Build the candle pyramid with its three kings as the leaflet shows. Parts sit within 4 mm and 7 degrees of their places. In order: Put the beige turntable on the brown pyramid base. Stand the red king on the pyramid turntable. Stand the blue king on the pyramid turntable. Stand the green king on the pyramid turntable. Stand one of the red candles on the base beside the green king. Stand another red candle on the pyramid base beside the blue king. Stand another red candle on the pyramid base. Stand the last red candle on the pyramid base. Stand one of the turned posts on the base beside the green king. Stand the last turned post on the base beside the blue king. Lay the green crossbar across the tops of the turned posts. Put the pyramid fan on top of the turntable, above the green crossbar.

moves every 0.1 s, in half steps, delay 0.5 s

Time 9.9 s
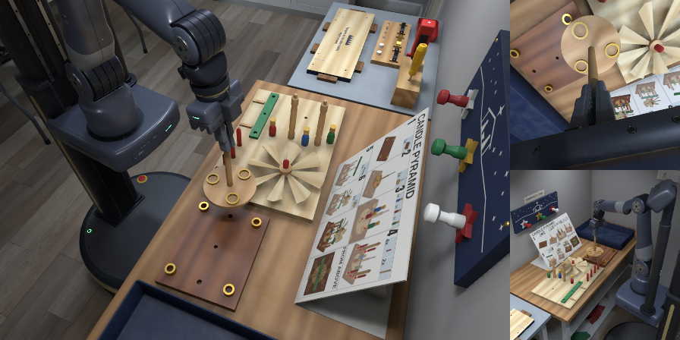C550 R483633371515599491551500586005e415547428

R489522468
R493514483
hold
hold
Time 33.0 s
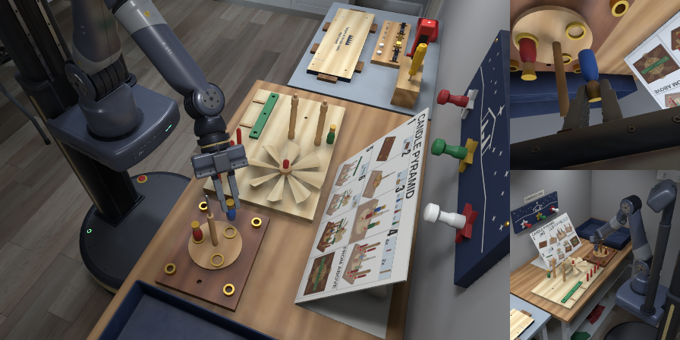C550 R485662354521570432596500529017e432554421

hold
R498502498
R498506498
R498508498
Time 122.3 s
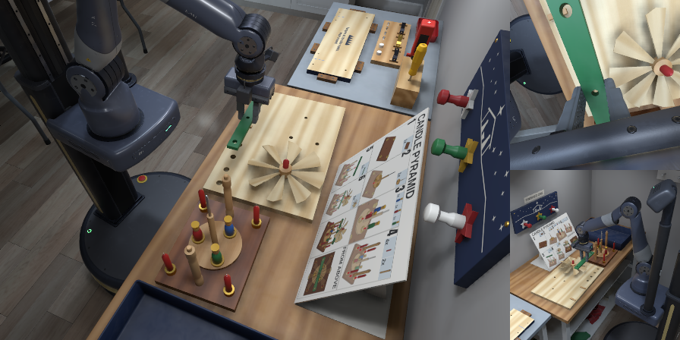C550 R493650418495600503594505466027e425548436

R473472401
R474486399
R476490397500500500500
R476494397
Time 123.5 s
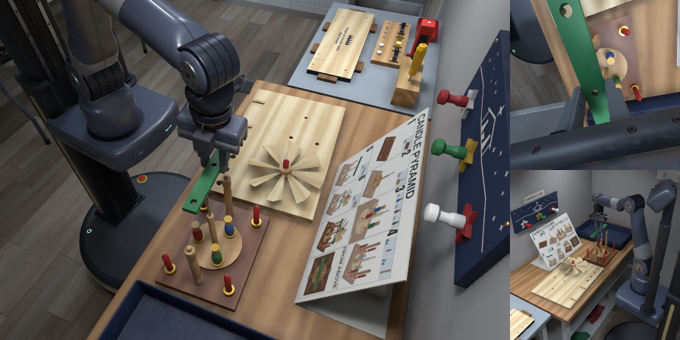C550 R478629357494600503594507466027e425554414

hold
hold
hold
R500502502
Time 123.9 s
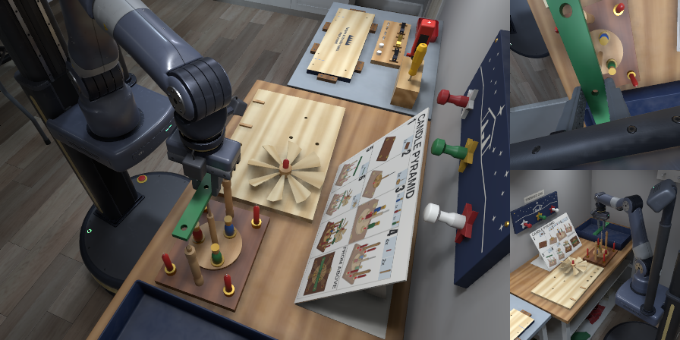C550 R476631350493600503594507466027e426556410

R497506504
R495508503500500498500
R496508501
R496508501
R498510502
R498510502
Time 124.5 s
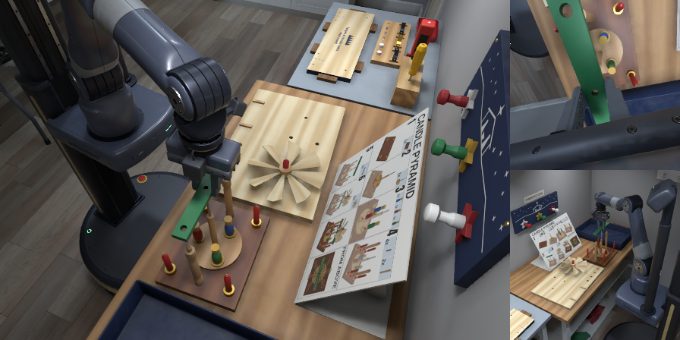C550 R476632350493600503594507466027e426556410

R498510500
R498510500
R498510502
R500510502
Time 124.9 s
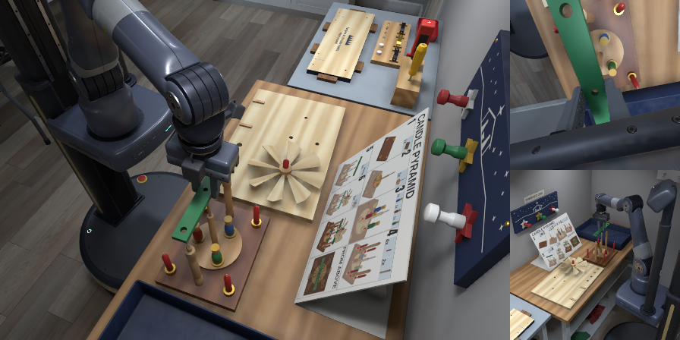C550 R475633350494600504594507466027e426555410

R500510502
R498508500
R498508500
R498510500
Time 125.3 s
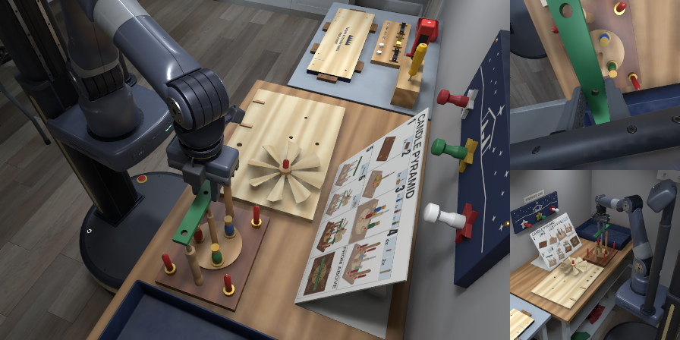C550 R475636350494600503594507466027e426556410

R498510502
R498508502
R498508502
R498510500
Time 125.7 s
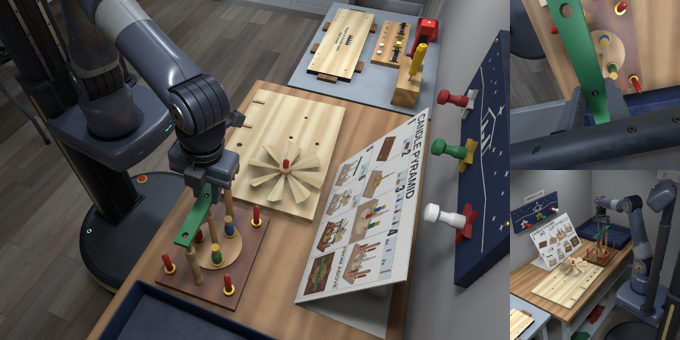C550 R475638350494600503594507466027e426556409

R500510500
R500510500
R498510502
R498510502
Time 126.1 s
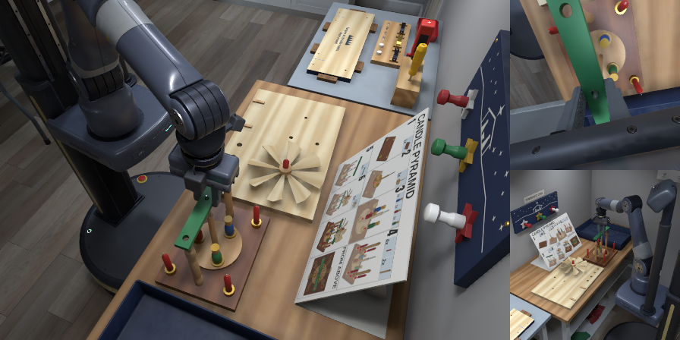C550 R475641350494600503594507466027e427556409

R498510502
R498510500
R498510500
R498510502
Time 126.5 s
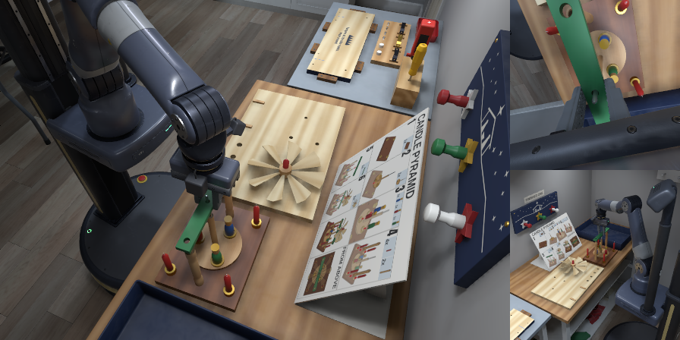C550 R475643350494600503594507466027e427557408

R498508502
R500508500
R500510500
R498508502
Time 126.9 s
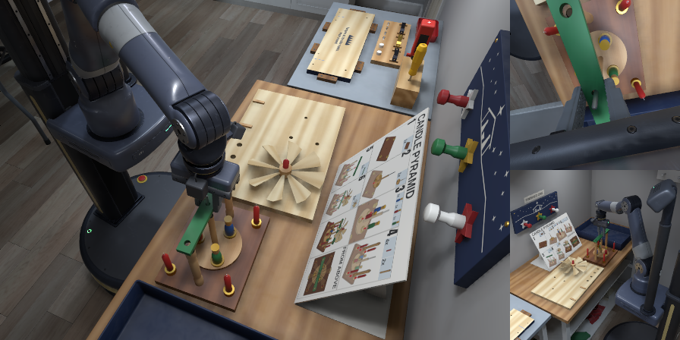C550 R475645350494600503594507466027e428557408

R498502502
hold
R498500500502500500500
hold
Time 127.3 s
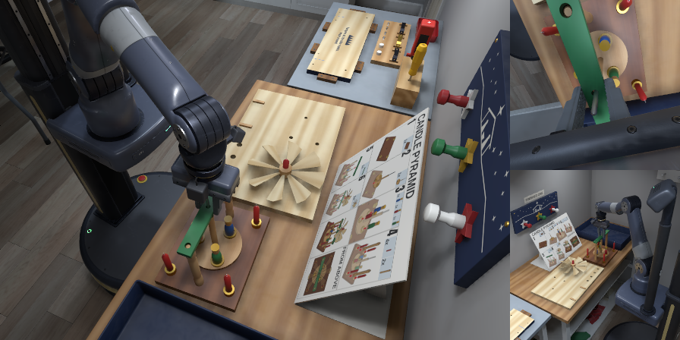C550 R475648350494600504594507466027e428558407

hold
R500500502500500500512
hold
hold
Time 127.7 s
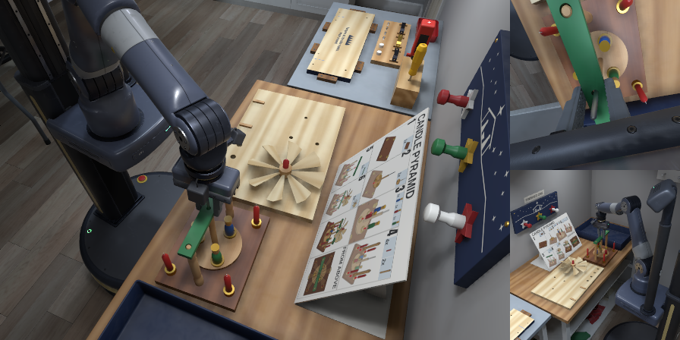C550 R475649350494600503594507466027e428558407

hold
R498490500
R500472500
R510462514498494500500
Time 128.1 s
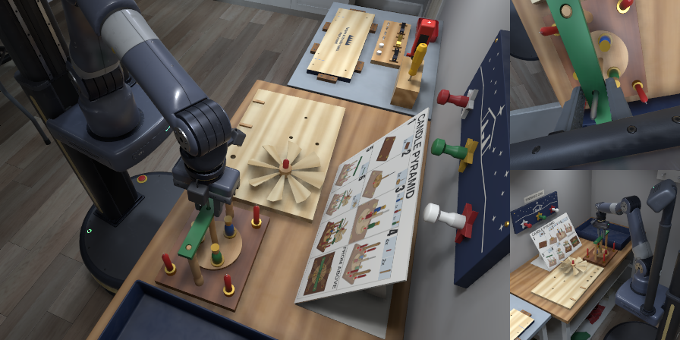C550 R475649350494600503594507466039e428558407

R526468541498484500500
R541476563498478500491
R549482575496476499500
R552488579496476497500
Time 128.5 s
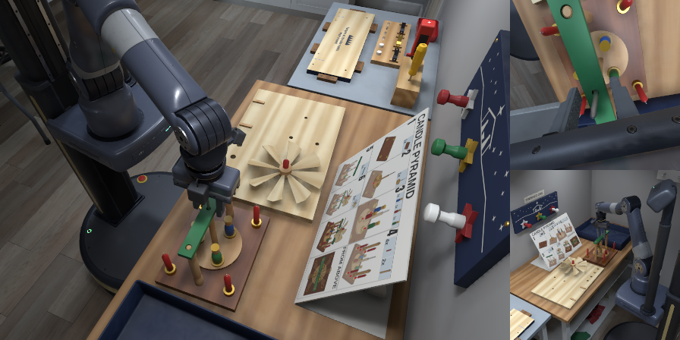C550 R475646350494600504594507466039e428558408

R556492580496474497500
R557500574494472497500
R554508567494468497500
R551516559494468497500
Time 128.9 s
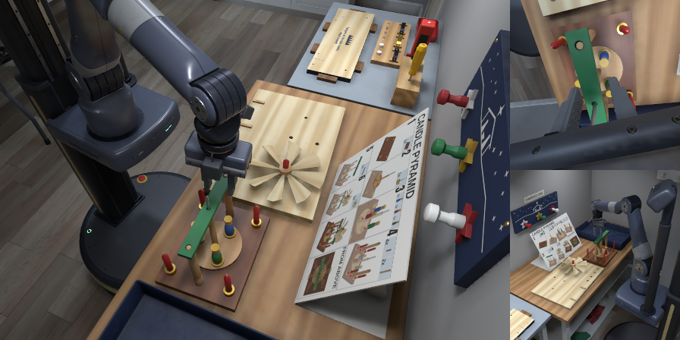C550 R483641362494600500598506480030e428555415

R549524550494468497500
R546534544494468497500
R542540543495466495500
R541548549495466495500
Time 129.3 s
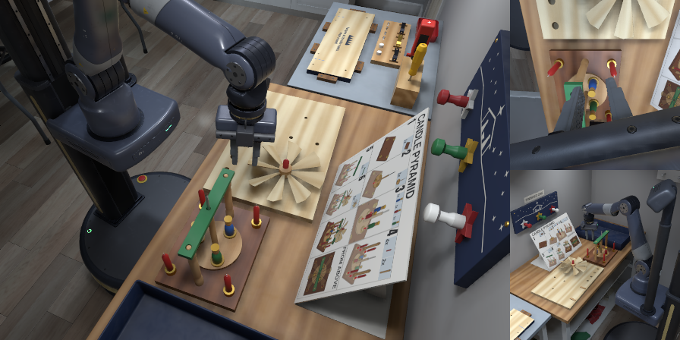C550 R496641378496600495600504501030e431553423

R542552555493468495500
R540556557493470495500
R534550554495474493500
R527546545497478495500
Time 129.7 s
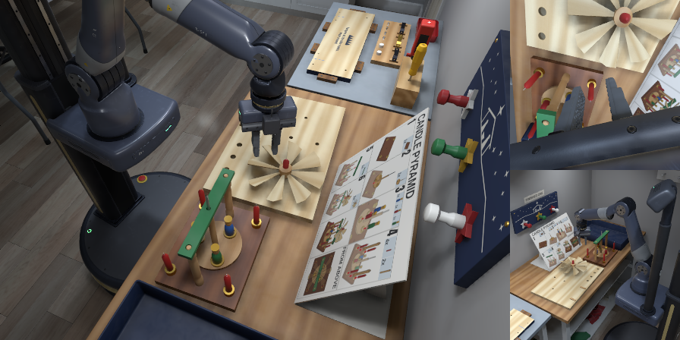C550 R508649390501599489596503529030e437555426

R518534529497482495500
R510522516498486498500
R501508504
hold
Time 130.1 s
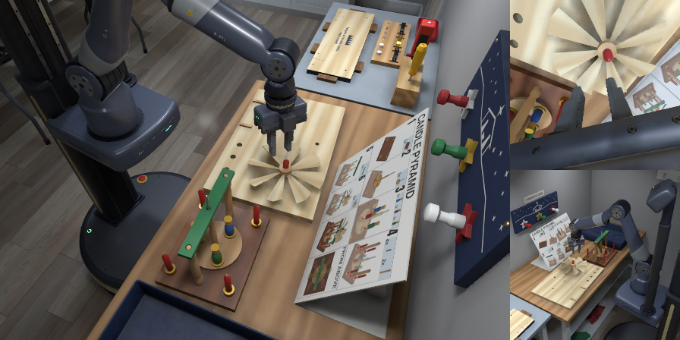C550 R516660400506599485588502547030e443558430

R498498500
hold
R498506498
R497522491
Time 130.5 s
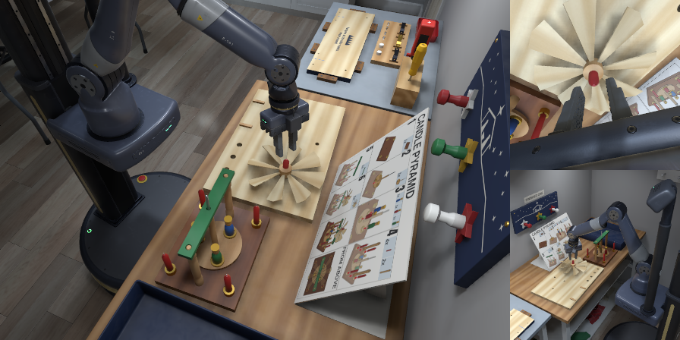C550 R519665405509598485583501556030e446560432

R498534488500500498500
R500538490
R499534494
R499526496
R499516496
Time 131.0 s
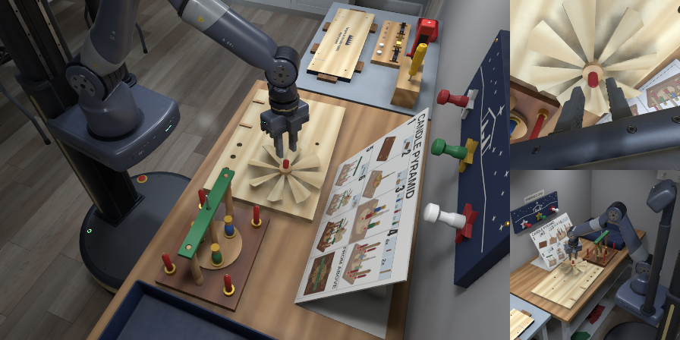C550 R519668404509598485583501556030e447561431

R500506498
hold
hold
R496498499500500500478
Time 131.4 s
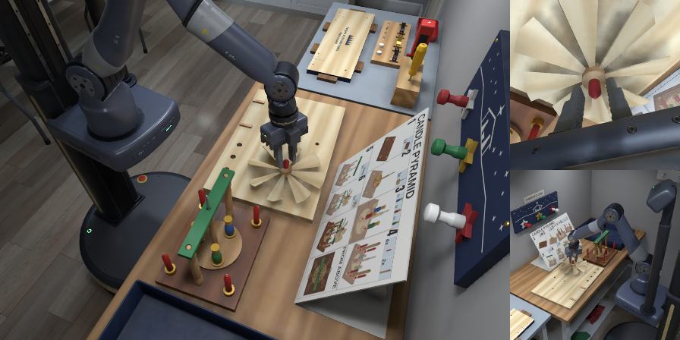C550 R519675402510598485583500556030e451564429

hold
hold
hold
hold
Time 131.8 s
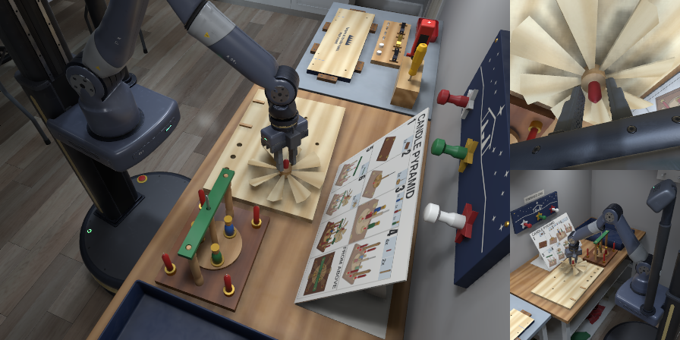C550 R519676402510598485583500556030e452564429

hold
R500492500
R500476500
R498456500
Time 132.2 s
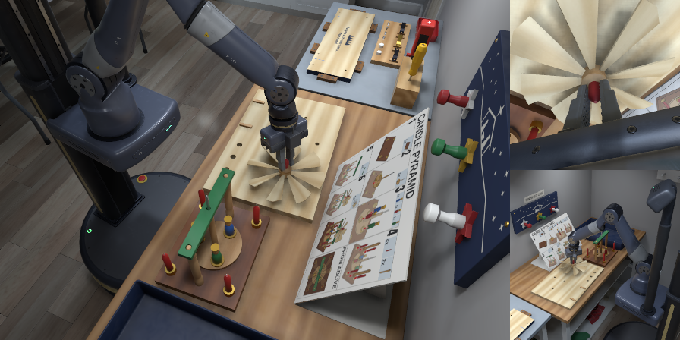C550 R519676402510598485583500556015e451564429

R496438499
R496432497
R495440495
R493456495
R494478497
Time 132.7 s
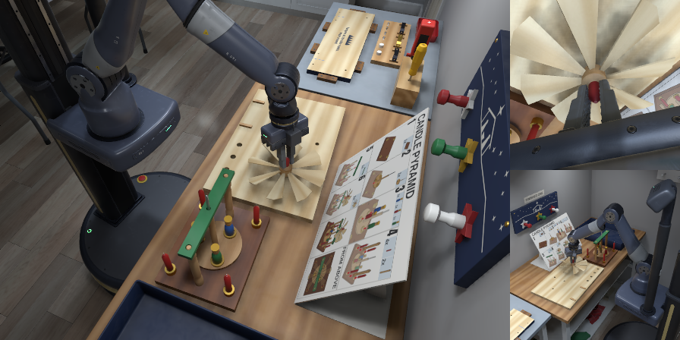C550 R519672402510598485583501556015e449562430

hold
hold
hold
R493478493
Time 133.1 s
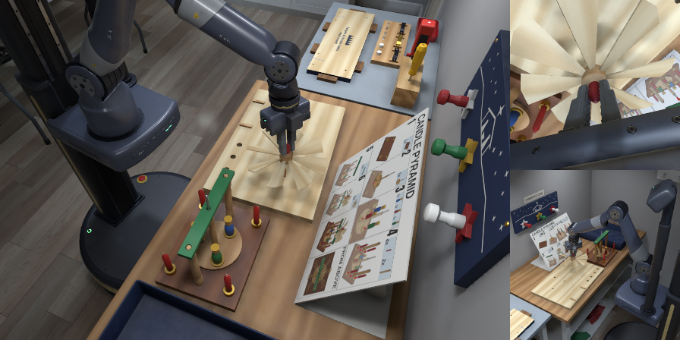C550 R518659401510598485583500556015e443558431

R486456486
R478434474
R469422463
R461418453
R454422446
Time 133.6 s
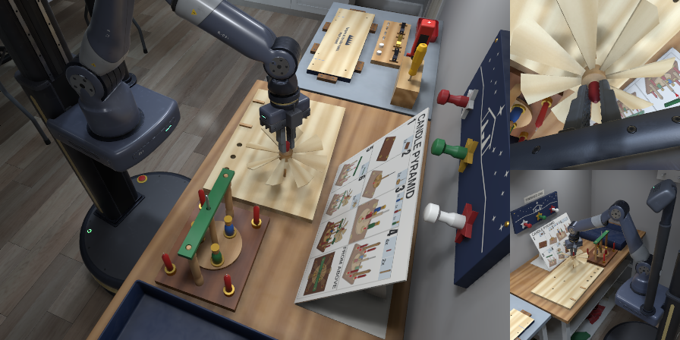C550 R518658401509598485583501556015e442557431

R446424445
R440428446
R432438447
R424450443500498502500
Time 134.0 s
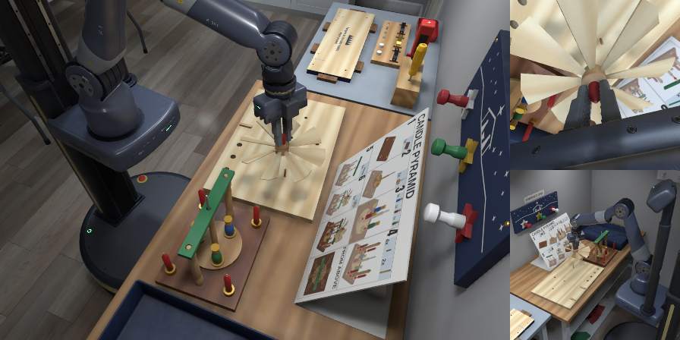C550 R512642393510598485583500556015e433552431

R423466435
R427478426500500500500
R432488418
R438494417
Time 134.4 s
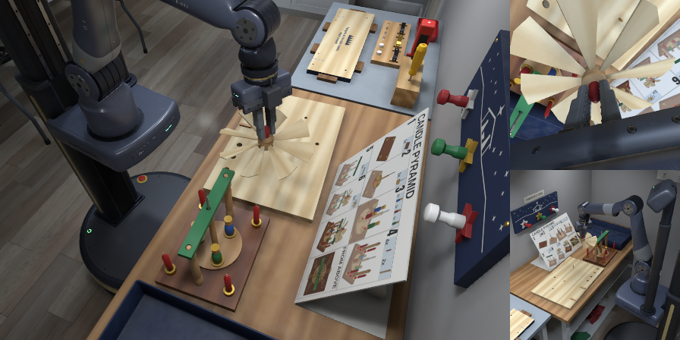C550 R501628383510598485583500556015e422548430

R445498422
R452500432
R464504448
R475508464
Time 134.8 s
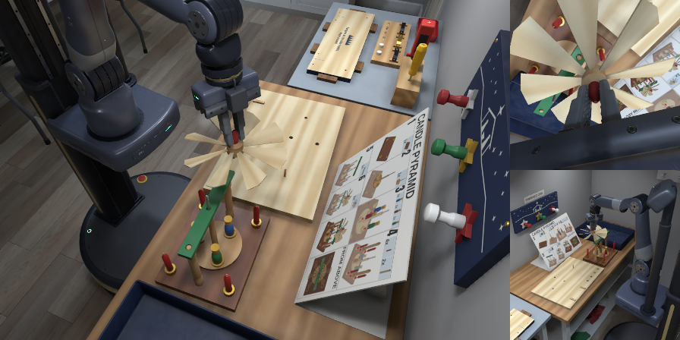C550 R485621368510598485583500556015e415547428

R487506482
R495500495
hold
hold
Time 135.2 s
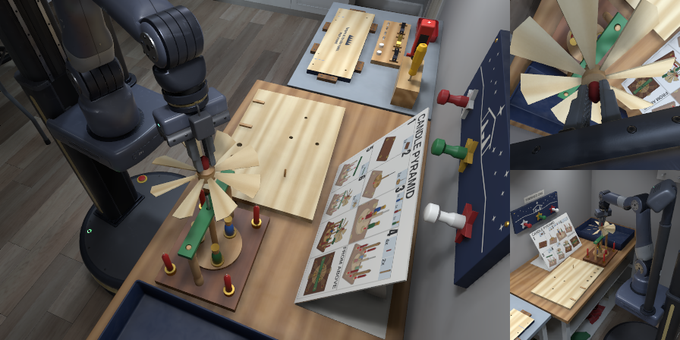C550 R474621352510598485583500556015e414548423

R500500502
R504500503
R508502501
R510504502
